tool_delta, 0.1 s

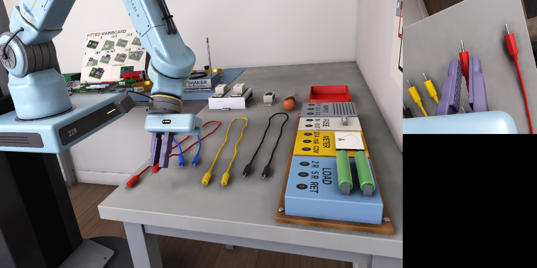R -113 248 541, -22 82 -52, -89 5 46, 11. Base. Camera 296, -4 35 93, 99 12 0

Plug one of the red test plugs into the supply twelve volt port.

R485454482501486510489 B500500500
